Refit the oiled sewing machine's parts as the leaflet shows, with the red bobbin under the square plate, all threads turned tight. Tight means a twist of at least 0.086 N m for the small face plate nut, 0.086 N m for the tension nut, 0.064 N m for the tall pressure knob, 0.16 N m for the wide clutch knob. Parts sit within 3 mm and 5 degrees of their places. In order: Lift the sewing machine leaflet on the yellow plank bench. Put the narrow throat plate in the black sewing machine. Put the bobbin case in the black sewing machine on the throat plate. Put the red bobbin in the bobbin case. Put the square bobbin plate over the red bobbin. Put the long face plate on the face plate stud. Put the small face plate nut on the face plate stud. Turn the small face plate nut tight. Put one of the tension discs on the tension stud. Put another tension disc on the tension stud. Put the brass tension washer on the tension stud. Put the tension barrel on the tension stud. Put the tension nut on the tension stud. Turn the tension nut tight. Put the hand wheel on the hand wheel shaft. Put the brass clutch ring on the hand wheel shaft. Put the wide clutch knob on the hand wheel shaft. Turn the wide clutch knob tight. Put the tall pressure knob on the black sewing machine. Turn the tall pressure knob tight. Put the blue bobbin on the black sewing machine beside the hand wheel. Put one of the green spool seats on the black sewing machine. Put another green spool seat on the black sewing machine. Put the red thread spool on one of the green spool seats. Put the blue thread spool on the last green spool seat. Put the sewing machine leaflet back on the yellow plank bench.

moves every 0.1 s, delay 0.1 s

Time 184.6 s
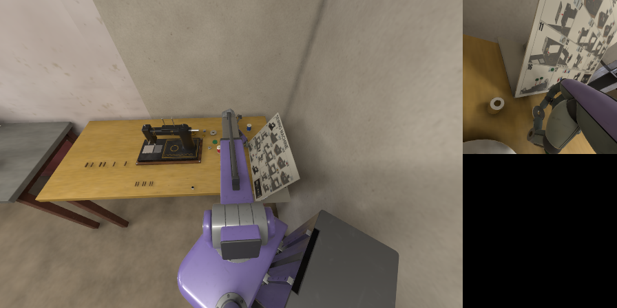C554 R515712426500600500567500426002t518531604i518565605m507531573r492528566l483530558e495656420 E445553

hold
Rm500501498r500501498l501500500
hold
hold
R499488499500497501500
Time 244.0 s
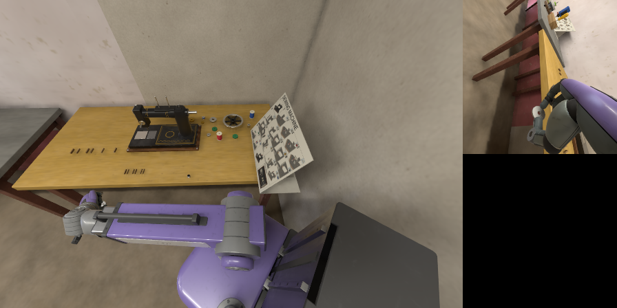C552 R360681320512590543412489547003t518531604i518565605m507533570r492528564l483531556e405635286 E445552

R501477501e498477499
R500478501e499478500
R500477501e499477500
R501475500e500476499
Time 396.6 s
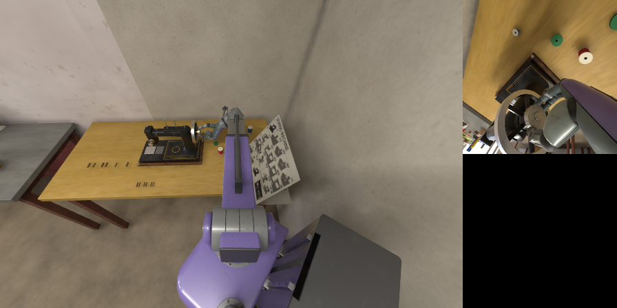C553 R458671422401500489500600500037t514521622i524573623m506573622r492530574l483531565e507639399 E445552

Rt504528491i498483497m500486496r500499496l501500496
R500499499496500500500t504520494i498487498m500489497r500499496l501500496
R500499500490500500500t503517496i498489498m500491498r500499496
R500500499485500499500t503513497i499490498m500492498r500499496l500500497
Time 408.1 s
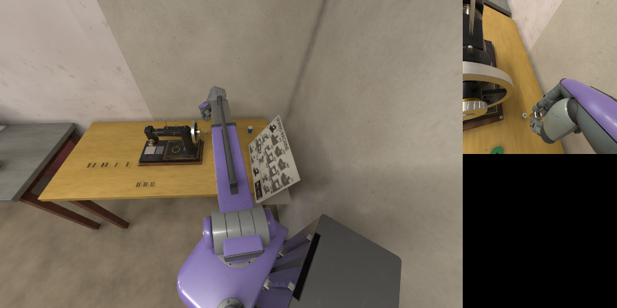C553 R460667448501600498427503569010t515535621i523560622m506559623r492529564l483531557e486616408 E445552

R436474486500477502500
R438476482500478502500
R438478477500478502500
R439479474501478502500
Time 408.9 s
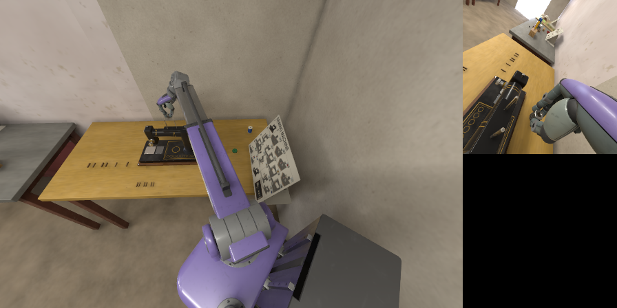C553 R411649433499600499401499514010t515535621i523560622m506559623r492529564l483531557e450602411 E445552

R447489473500480502500
R455495476500482502500
R471506483500488502500
R486515491500494501500
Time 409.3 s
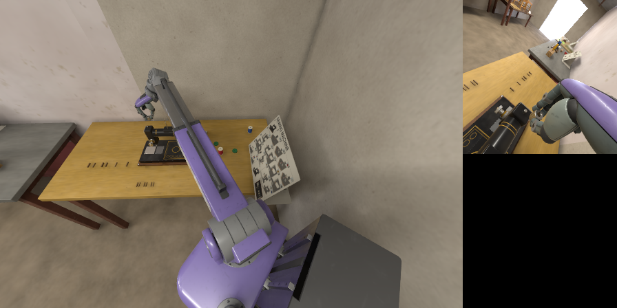C553 R390645423498600500401498486010t515535621i523560622m506559623r492529564l483531557e431598409 E445552

R496513497
hold
hold
hold
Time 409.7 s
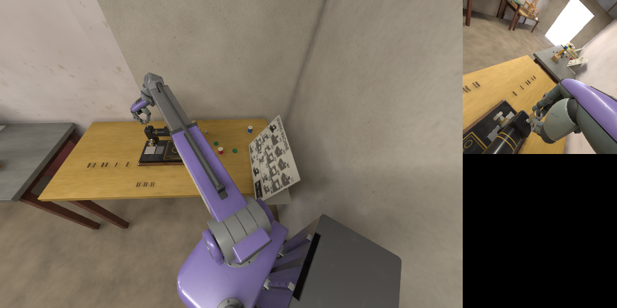C553 R386649421497600500402497481010t515535621i523560622m506559623r492529564l483531557e427602409 E445552

hold
hold
R502499499
hold
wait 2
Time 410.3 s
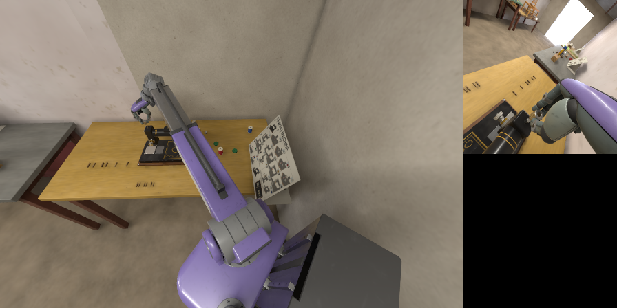C553 R386649421497600500402497481010t515535621i523560622m506559623r492529564l483531557e428602409 E445552

R502505500500500501500t500512496
R502511499501500502500
R502512499501500502500
R501509499
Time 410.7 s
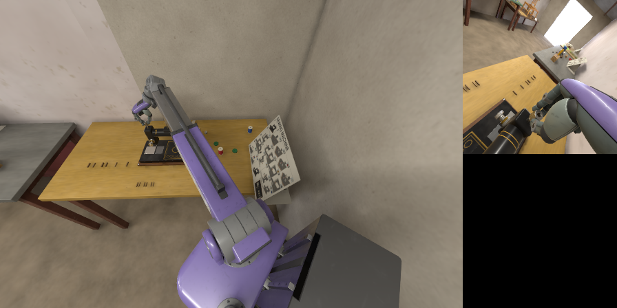C553 R387652421495600500402495481010t515535622i523560622m506559623r492529564l483531557e428605409 E445552

hold
hold
hold
R501504500
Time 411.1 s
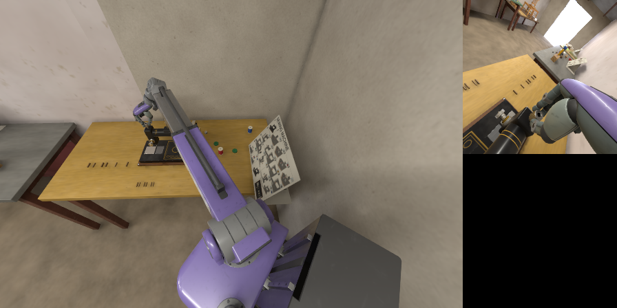C553 R387654421495600500402495481010t515534622i523560622m506559623r492529564l483531557e429607408 E445552

R501508500
R501507499
hold
hold
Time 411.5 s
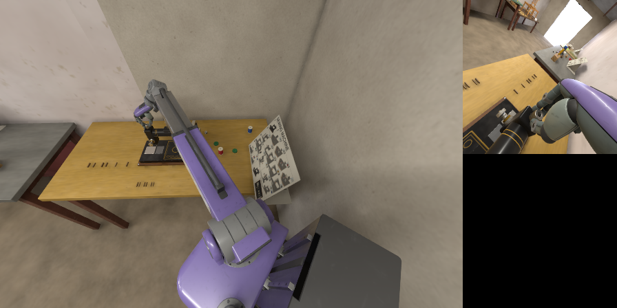C552 R386656421495600500402495481010t515535622i523560622m506559623r492529564l483531557e429609408 E445552

R502500500500505500500
R502500500500511500500
R501500499500522500500
R501500499500533500500
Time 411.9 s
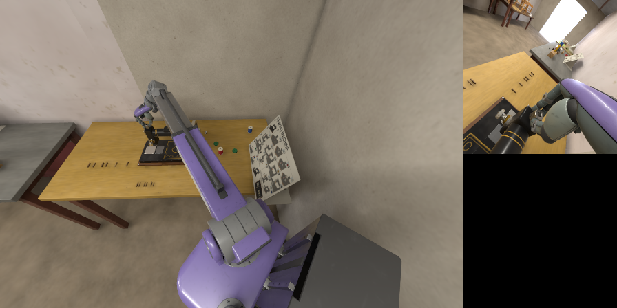C552 R386656421495600501401495490010t515535622i523560622m506559623r492529564l483531557e429609407 E445552

R501500499500546500500
R501500499500555500500
R501500498501560500500
R501500498501561500500
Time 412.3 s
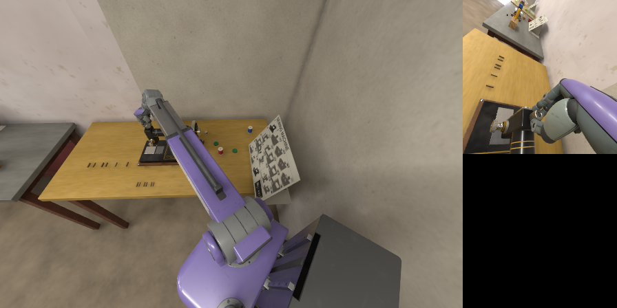C552 R386656421496600502414496551010t514535622i523560622m506559623r492529564l483531557e429609391 E445552

R500500499501562500500
R500500499501560500500
R500500500501561499500
R500500500501561499500
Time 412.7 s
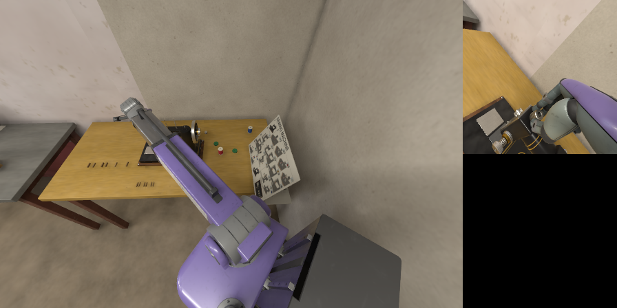C552 R386656421499600504479496598010t514535622i524561622m506560623r492529564l483531557e416609375 E445552

R500500500501562499500
R500500501501562499500
R500500501500562499500t502511496m499490495
R500500501500560499500
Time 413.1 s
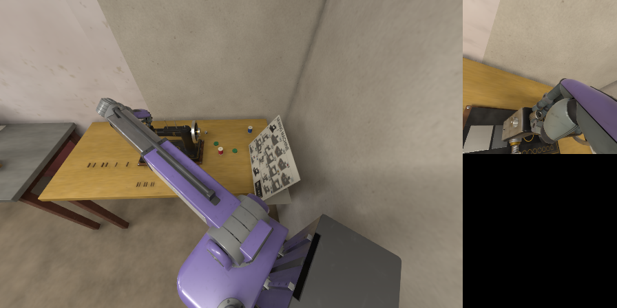C552 R386656421503600504557495582010t514535622i523560622m506559623r492529564l483531557e394609376 E445552

R501500501500551499500
R501500501499540499500
R501500500499524499500
Rt501512496m500492497
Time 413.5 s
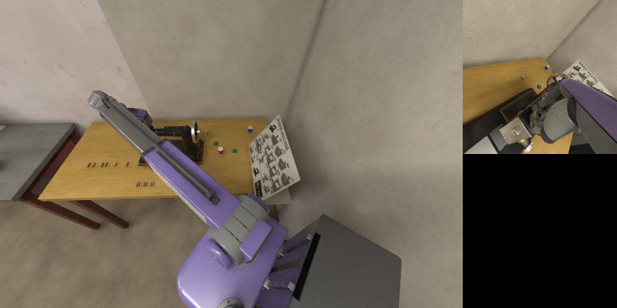C552 R386656421505600501595495532010t515535622i523560622m505558622r492529564l483531557e378609390 E445552

hold
hold
R502499500500500503500t501506498i500498499m500496498r500500499
R502498500499498505500t501500500i500499500m500500499r500500501l499500500
R502498500499493505500t500499500i500501500r499500500l499500500
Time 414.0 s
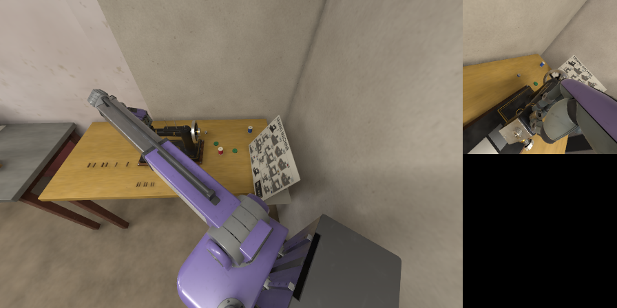C552 R386656421504600501596496528010t515535622i523560622m505559623r493529564l483531557e377608393 E445552

R502498500500484502500m500501500r500500499l501500500
R502499499500469501500t500499500i500501500r500500499l501500500
R501499499500454500500i500502500m500501500
R501499499500446500500t500495500i500505500m500506500r500500501l500500501
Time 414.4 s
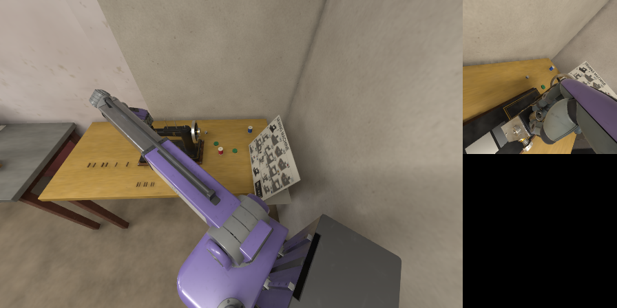C552 R386656421500600500588500548013t515533622i524561623m505560622r492529565l483531556e382607388 E445552

R502498499501444501500t500494500i500505500m500508500r499501507l500500506
R502498499501444501500t500496500i500504500m501506500r499501506l500499507
R502498499501444501500m501502500l499501507
R502499500500443501500r500501503l500501504
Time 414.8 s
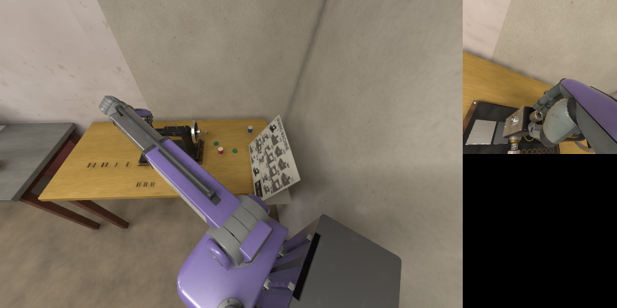C552 R386656421501600499532500595025t515527622i524567623m505568623r492529570l483530561e399608377 E445552

R502499500500444501500r500501503
R502499500500444501500r500501503l500501502
R502498500500444502500r500501503l500501502
R502498501500444502500r500501503l500501502
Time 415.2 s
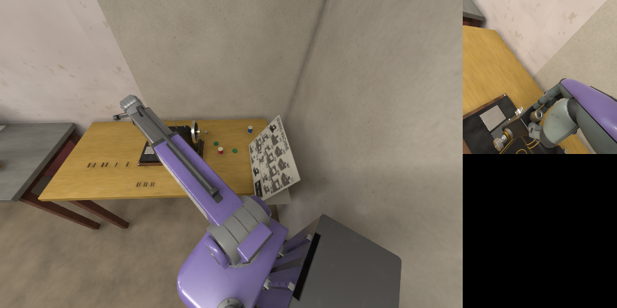C552 R386656420502600499457501590025t515527622i524567623m506568623r492531574l482531565e417608379 E445552

R502498501500444502500r500500503l500501505
R501499501500443501500
R501499501499444501500
R501499501499452501500l500500501
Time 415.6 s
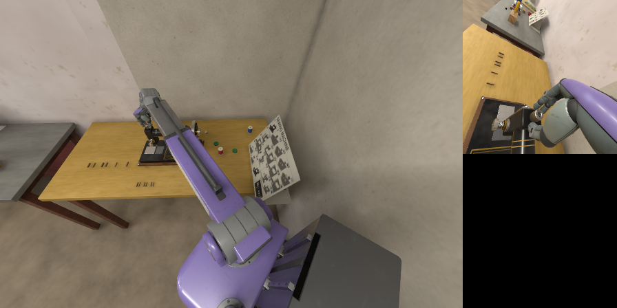C552 R386656421501600501407501536025t515527622i524567623m506568623r492531578l482532570e428608393 E445552

R501498501499462501500
R501498500499478501500
R501499500499491500500
hold
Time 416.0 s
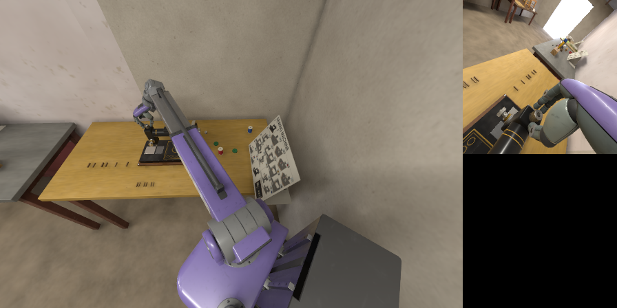C553 R386656421500600501401500484025t515527622i524567623m506568623r492531578l482532570e427607407 E445552

hold
R501499499499500500500
hold
hold
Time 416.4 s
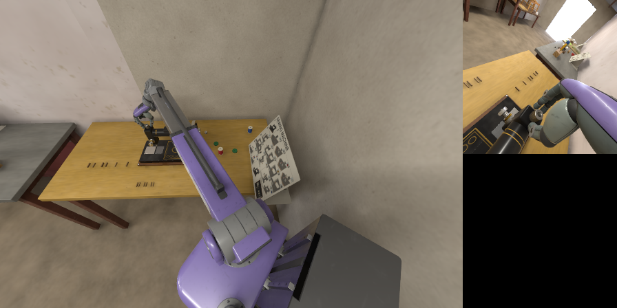C553 R387656421500600500401500483025t515527622i524567623m506568623r492531578l482532570e427608408 E445552

Rt500504500i500497500m500497500
R501499500500501500500t500505500i500496500m500496500
Rt500505500i500495500m500496500
R501498500500501500500t500505500i500495499m500496500
R501498499500502500500t500505500i500499500m500496500
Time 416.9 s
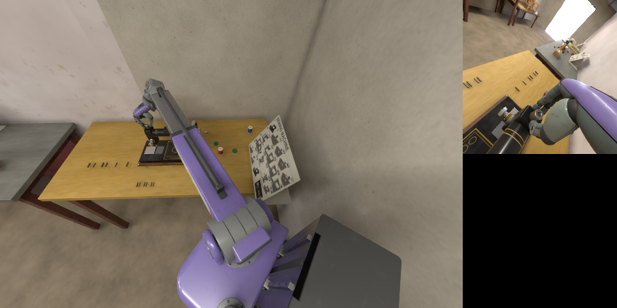C553 R387656421500600500401500484017t515531622i524564623m506564623r492531578l482532570e427608408 E445552

R501499499500505500500t500502499i500499500m500499500
R501499499500511500500t501512495i499493499m500495498r500499497l501499498
R501499499500520500500t502518492i498489497m500492496r500499496l501499496
R501499499500537500500t502514494i499492498m500494497r500499496l502499496
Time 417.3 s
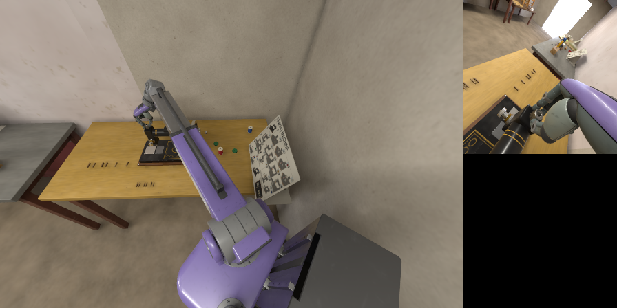C553 R387656421500600500400500491012t515535622i524562623m506562623r492531578l482532570e427608406 E445552

R501499499501553500500t503515494i498491498m499493497r500499496l502500496
R500499498501562500500t503517492i498489497m499492496r500499496l502500496
R500499498501563500500t503521490i498487496m499490495r500499496l501499496
R500499499501563500500t503522490i498486496r500499496l500499496
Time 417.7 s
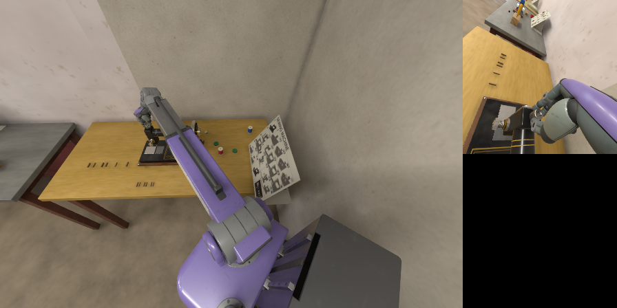C552 R387656421501600499415501552010t515536621i524562623m506561622r492529573l484531564e427608390 E445552

R500499499501564500500t504525488i497485495m500489495r500499496l500499496
R500499500501564499500r500499496
R500499501501564499500t504526487i497484495m500488495r500499496l500500498
R500498501501565499500t503525488r500500496
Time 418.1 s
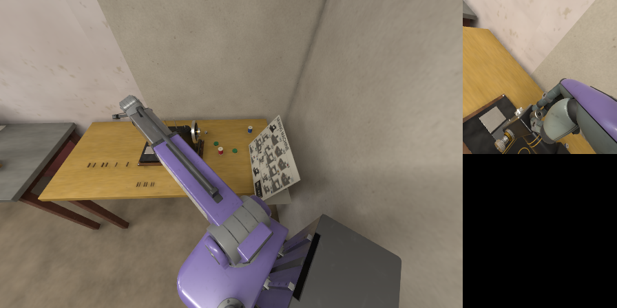C552 R386656420499600499483501599009t516537621i524561622m506560621r492528568l484530559e413608376 E445552

R500498501500565499500
R500499501500565499500t502524489i497486496m499490496l500501499
R500499501500562498500t502522490i497488496m499492496r500501498
R501498501499552498500t502519492i497490497m500493497r500501498
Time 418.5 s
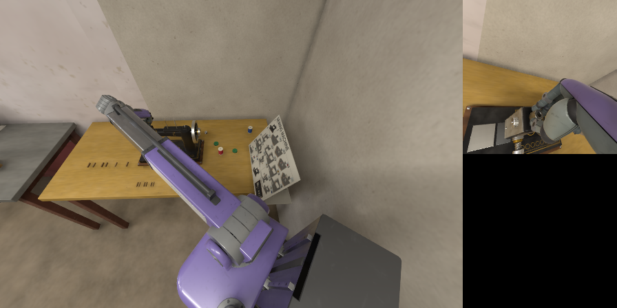C552 R386656421498600500565501576009t516536621i525560622m506559622r492528566l483530557e391608381 E445552

R501498501499540499500t501515494i498493498m500495498r499501498
R502498500499523499500t501513495i498494498m500496498
R502499500499510499500t501512496m500497499
R502499500t502513495m500495498
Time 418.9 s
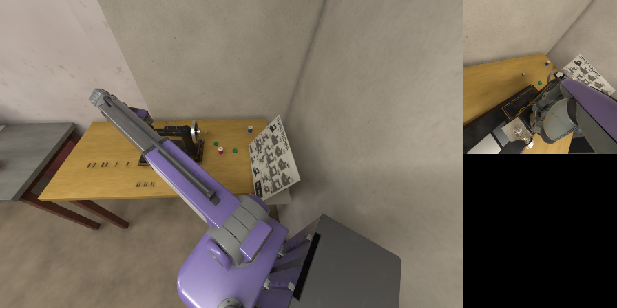C552 R386656421500600501595500530010t515535621i524561622m506560622r492529564l483531556e380607392 E445552

Rt503520492i498489497m500492497
Rt503523490i498487497m500491496
Rt501512495i499494498m500496498r500500499
Rt500499500i500501500m500501500r501500500
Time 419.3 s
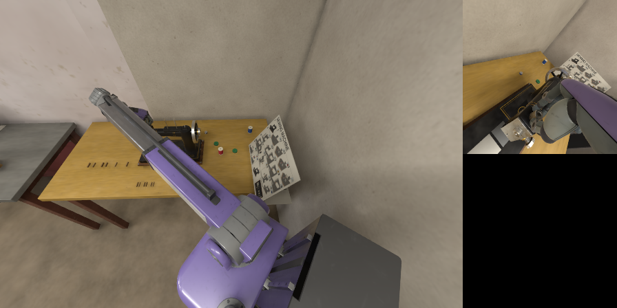C552 R386656421500600500596500528009t515536621i523561622m506559622r492529564l483531556e379607393 E445552

R502499500500496500500r499500500
R501499500500489500500t500499500i500502500m500501500r499500500
R501499500500476500500i500502500m500501500
R501499499500461500500t499500500m500502500
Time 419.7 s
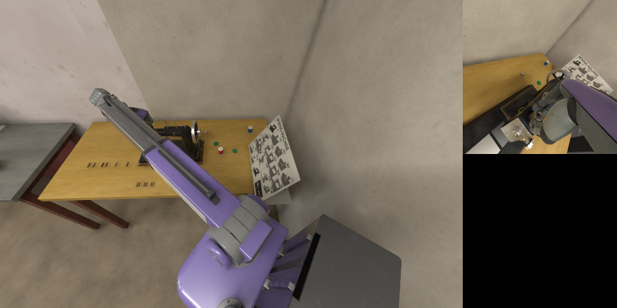C552 R386656421500600500594500533014t516533622i524562623m506561622r492529565l483531556e380607391 E445552

R502499499500449500500t499496500i500504500m500505500
R502499499500445501500i500502500m500505500r500500499
R502499499500443501500m500502500
R501499499501443501500t500498500m500501500r500500503l500500505
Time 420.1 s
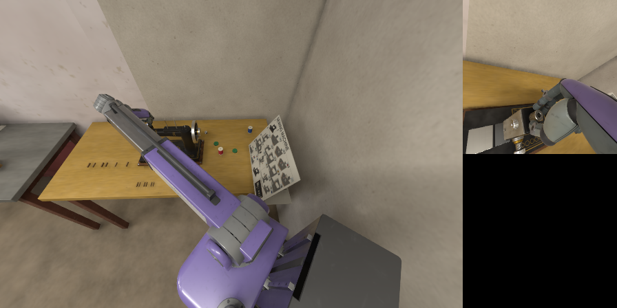C552 R386656421500600499558500582020t515530622i524565623m506565622r492529565l483531556e392608380 E445552

R502498499501444501500i500501500r500499506l500500506
R502498499500444501500i500502500m500501501r500502509l500499508
R502498500500444501500m500501501r500502506l500501506
R501499501500443502500r500502505l500502505
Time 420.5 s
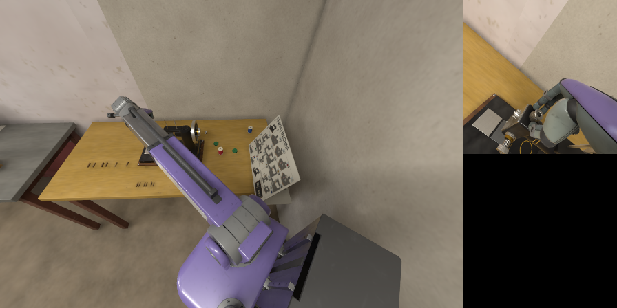C552 R386656421501600499485501599023t515528622i524566623m506566622r492529571l482531562e411608376 E445552

R502499501500443502500l500502504
R502499501500444502500r500501503
R501498500500444501500
R501498501499444501500l500500502
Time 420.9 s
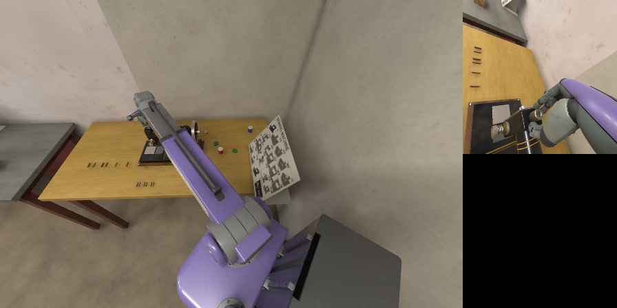C552 R387656421501600500421501561024t515528622i524567623m506567623r492531577l482532568e425608387 E445552

R501498501499448501500l500500503
R500499501499456501500l500500502
R500499500499469501500
R500499499499484501500
